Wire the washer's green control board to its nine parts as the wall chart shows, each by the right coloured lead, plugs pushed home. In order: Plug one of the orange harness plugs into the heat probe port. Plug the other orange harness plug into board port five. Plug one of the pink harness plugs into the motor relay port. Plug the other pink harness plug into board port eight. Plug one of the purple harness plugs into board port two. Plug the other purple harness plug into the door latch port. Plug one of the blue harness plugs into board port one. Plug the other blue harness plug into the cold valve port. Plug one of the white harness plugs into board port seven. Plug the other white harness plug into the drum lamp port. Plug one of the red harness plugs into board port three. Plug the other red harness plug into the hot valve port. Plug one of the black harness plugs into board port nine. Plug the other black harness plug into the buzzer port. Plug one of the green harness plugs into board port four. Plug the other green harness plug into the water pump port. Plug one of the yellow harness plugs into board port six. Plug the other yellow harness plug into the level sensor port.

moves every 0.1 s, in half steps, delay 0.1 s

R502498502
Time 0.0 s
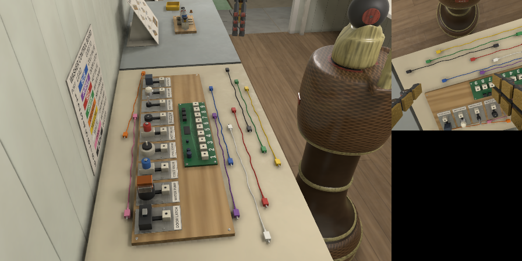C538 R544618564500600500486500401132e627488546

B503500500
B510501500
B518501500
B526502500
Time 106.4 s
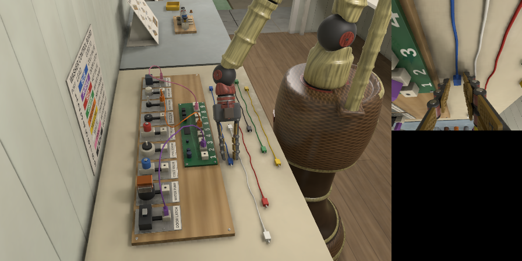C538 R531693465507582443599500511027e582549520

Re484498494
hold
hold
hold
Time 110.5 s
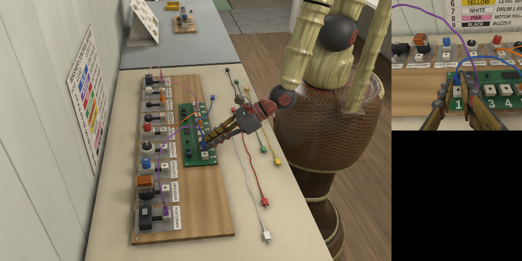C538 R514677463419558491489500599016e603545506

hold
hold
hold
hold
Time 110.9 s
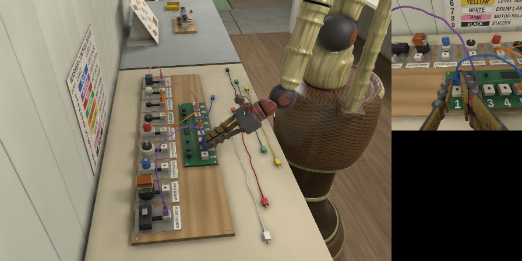C538 R514677464419558491489500599016e603545506

hold
R502498502
R502504502500500502500
R502508502e490508488
R504508502e488506486
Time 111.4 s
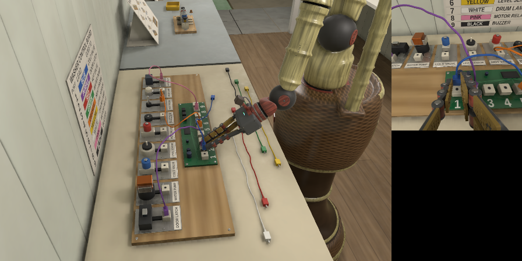C538 R514678464419557491489499599016e603545506

R502506500
R502508502
R502508502
R502508502
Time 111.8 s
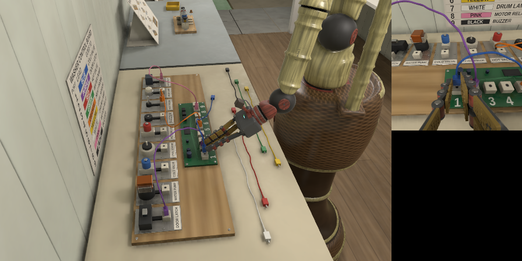C538 R514680464419557491489499599016e601547504

R504508502
R504508504
R502510504500500500500
R504512504
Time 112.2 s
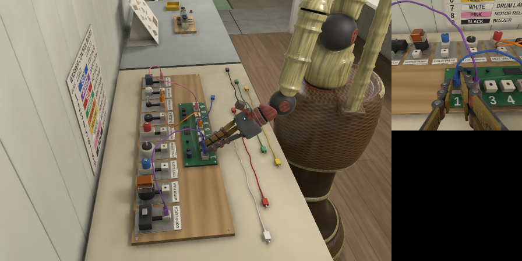C538 R514682464418556491489500599016e600548503

R504514504
R502518504
R504520504
R504518506
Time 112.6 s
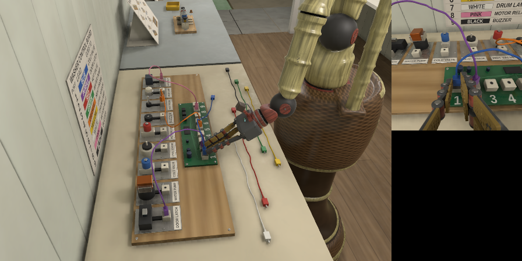C538 R514683464417555491489500599016e600550502

R504518506
hold
R500514506
R500508504
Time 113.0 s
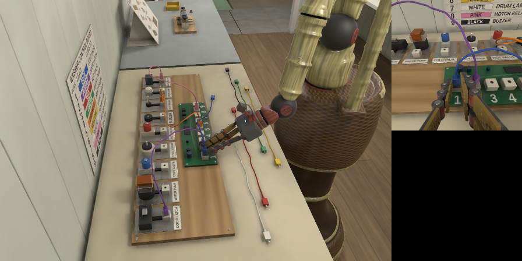C538 R515683464417554491489500599016e600551502

R500504504
R500502504
R500502504
hold
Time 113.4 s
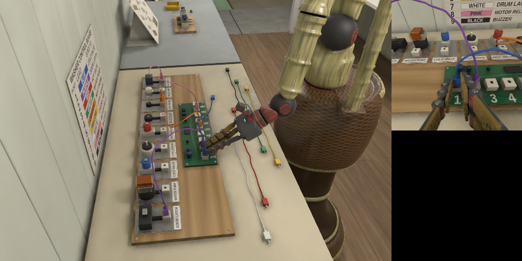C538 R514683464418556491489500599016e600550502

hold
R502496502500500500500
hold
hold
hold
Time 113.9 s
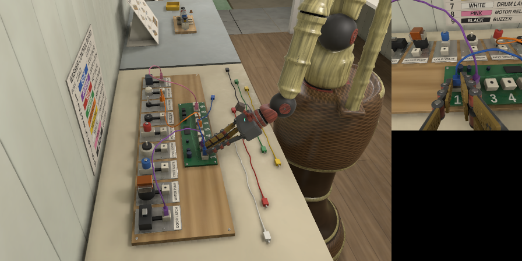C538 R514683464418556491489500599016e600550502

R502496502500500500511
hold
hold
hold
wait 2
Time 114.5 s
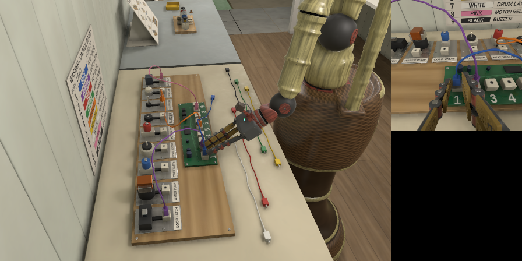C538 R514683464418556491489500599026e600549503

hold
hold
R514490504
R528480509496504498500
R544460515486518500500
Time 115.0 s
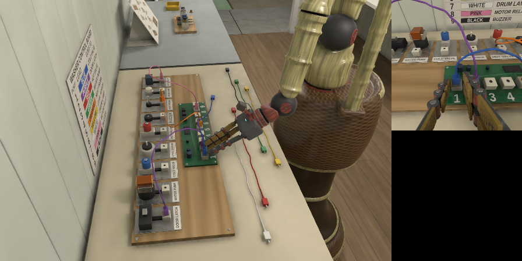C538 R516683464418557491489500599027e601549503

R551446523476532499500
R545448537464548501500
R527458549456560501500
R513472556452568503500
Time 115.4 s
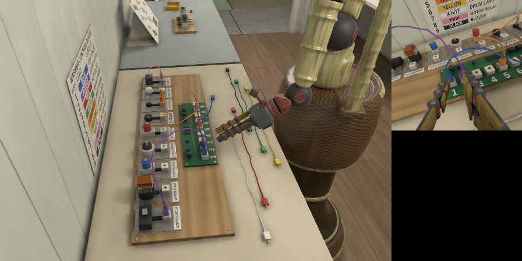C538 R525674469417556499510517598027e609541507

R504476560450570507500
R502482564452570509500
R500486566452568511500
R498490568452568515500
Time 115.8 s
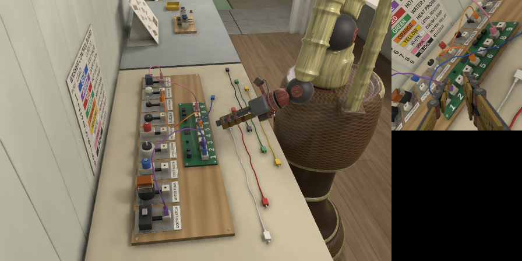C538 R526669483420556522555553565027e612540511

R496492568454568517500
R494492568456570519500
R496494570456570519500
R496496570457568523500
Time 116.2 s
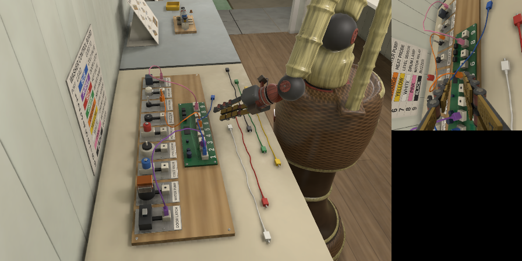C538 R525668497429558540566574510027e612541514

R494496570459568525500
R494498570459568525500
R494498570461568527500
R494498570463570529500
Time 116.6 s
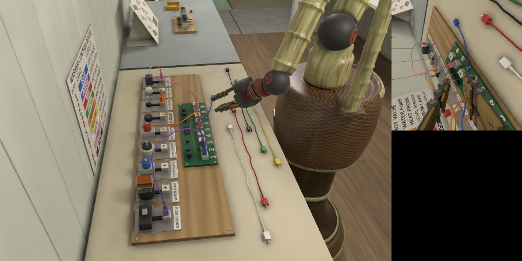C538 R523668512442561554544579457027e611543517

R494498568465570529500
R494500570467570529500
R494500570471570531500
R492500568473570533500
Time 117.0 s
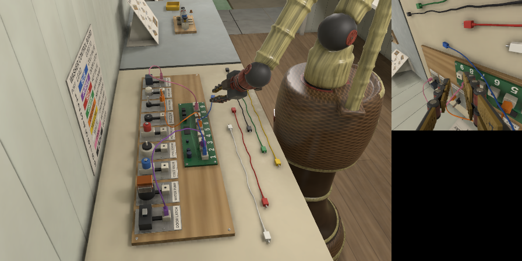C538 R521669527460566564496568427027e609545520

R492502568473570533500
R492502568475570533500
R494502568477570533500
R494504566481572534500
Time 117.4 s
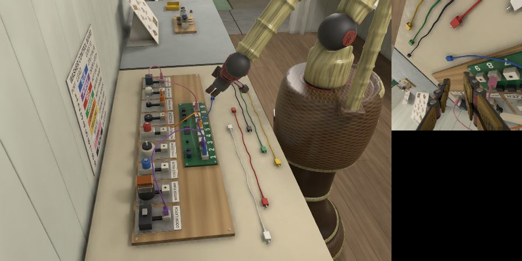C538 R519670541478571567443546432027e604547522

R494504566481574534500
R492508564483574534500
R494510562485572534500
R495514554489568530500
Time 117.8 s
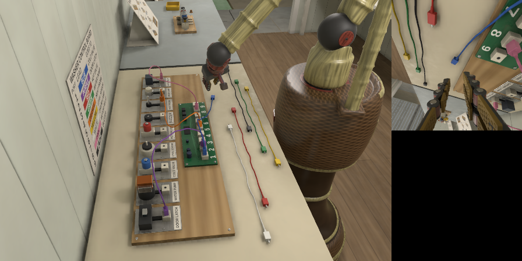C538 R517671553494576564409523464027e598549526

R497518546491560526500
R499530532493546520500
R499538520496532516500
R502534510498518508500
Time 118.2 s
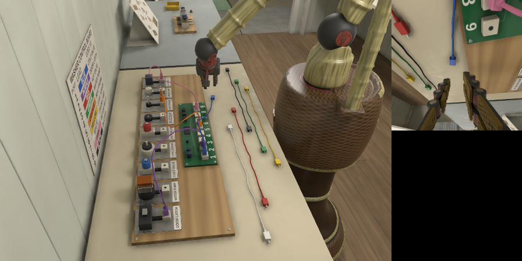C538 R516678563508581558401503510027e591553529

R502524502500506504500
R502510500
hold
Re442452495
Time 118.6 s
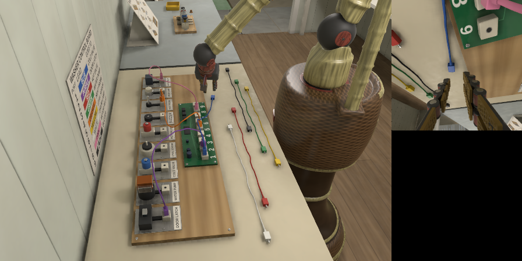C538 R516683564509582557401500515027e587555530

R504498502
hold
R506502502
R510506504
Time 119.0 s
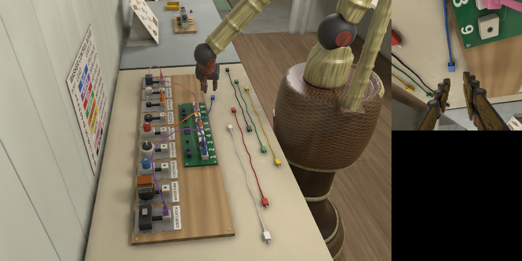C538 R516683564509582557401500515027e587555530

R518512506
R522518507
R518528506
R510532504
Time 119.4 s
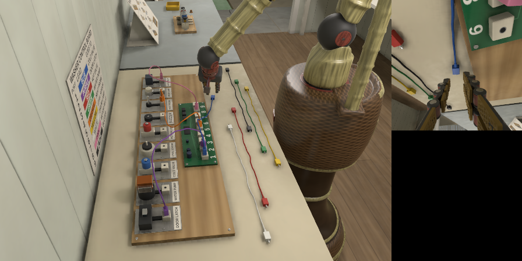C538 R519686564509582557401500515027e587555530

R504528502
R502522500
R502514500
R504508502
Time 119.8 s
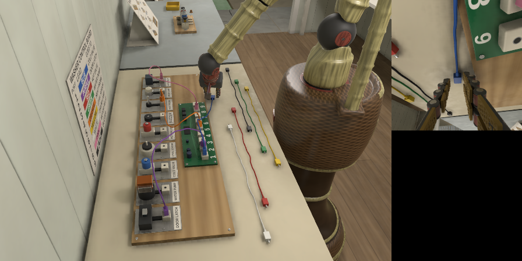C538 R520693565509582557401500515027e584558530

R502502502498498500500
hold
hold
R504502502500500500500
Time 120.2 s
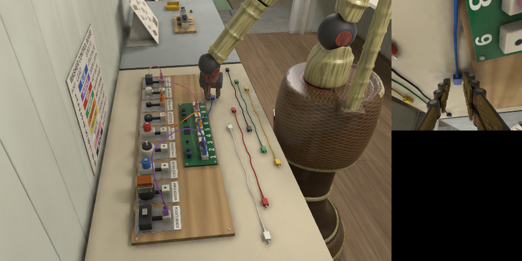C538 R520693565508582557401500514027e583558530

hold
hold
R504502502500500500473
hold
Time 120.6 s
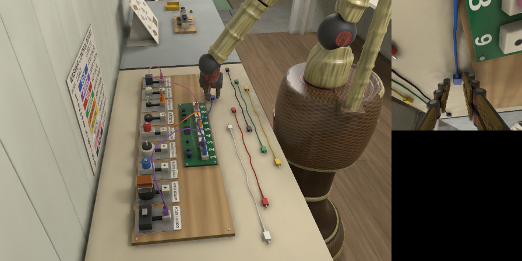C538 R520693565508582557401500514027e583558530

hold
hold
hold
R508500500
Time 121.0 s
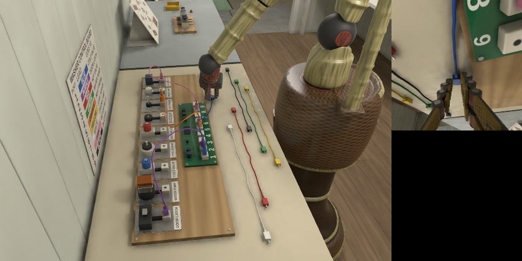C538 R519693565508582557401499514017e583558530

hold
hold
R504500502
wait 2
R504484500498500498500
